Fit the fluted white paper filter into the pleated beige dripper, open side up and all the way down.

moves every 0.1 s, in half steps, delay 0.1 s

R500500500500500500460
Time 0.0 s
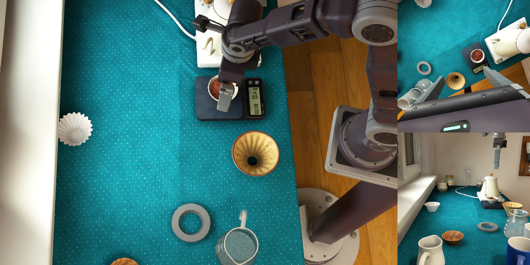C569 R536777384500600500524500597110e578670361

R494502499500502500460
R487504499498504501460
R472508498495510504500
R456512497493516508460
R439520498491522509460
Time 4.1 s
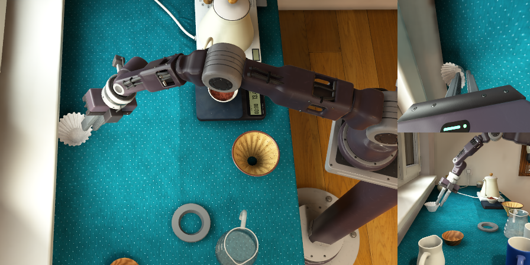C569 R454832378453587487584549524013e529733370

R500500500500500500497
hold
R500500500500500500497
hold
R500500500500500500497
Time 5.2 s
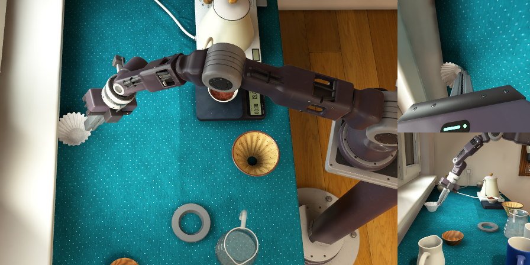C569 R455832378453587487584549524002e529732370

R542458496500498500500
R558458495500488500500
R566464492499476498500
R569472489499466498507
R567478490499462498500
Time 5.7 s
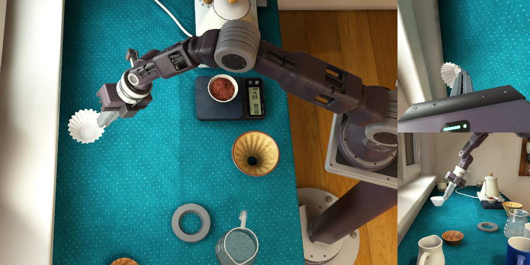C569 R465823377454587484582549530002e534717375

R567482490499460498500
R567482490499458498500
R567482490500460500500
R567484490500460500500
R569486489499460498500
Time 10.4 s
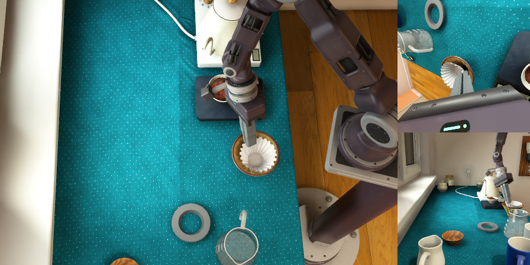C569 R553823366521588456460548578012e555704400

R498498501
R498492504
R496482508
R492464516
R488444521
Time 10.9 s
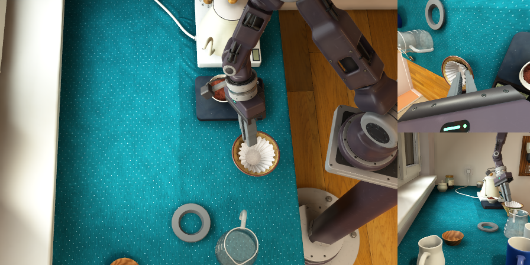C569 R553821367521588456461548578011e556703400

R488422524
R488406524498500501540
R491404519497500500540
R494414512499500498540
R498436507499500498540
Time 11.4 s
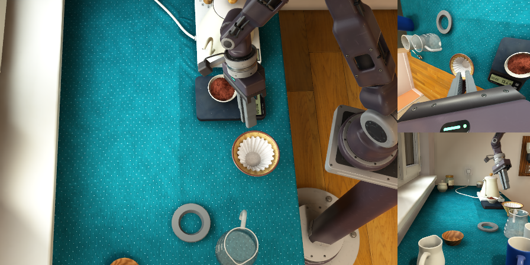C569 R550802373520588456460548578011e568690398

R500462503499500498540
R498482501498500501540
R500494500500500500540
R500498500500500500540
R500500500499500498540
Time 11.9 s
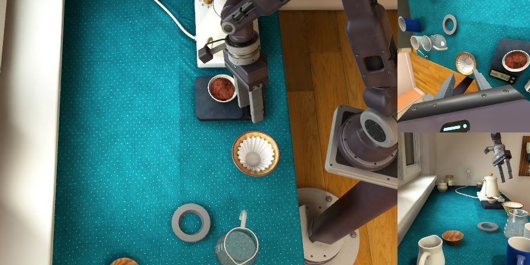C569 R550793374520588456461548578066e573684395

R500500500500500500534
hold
R500500500500500500500
hold
hold
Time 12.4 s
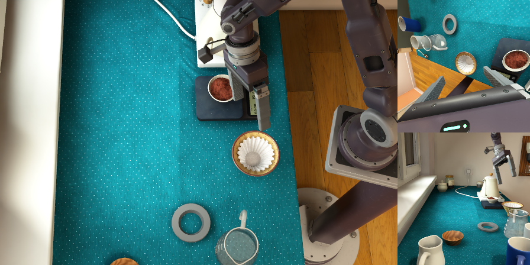C569 R550793374520588456461548578110e573684395

hold
hold
hold
hold
hold
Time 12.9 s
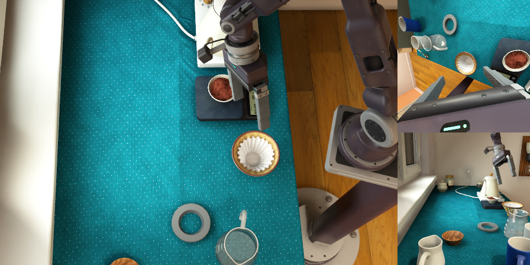C569 R550793374520587456461548578110e573684395

hold
hold
hold
hold
hold
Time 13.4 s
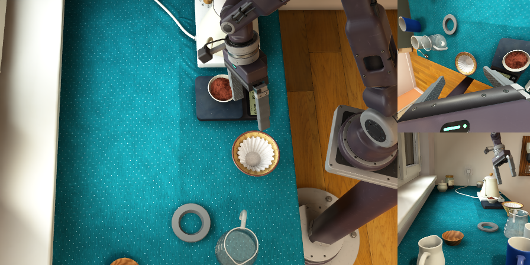C569 R550793374520587456461548578110e573684395

done
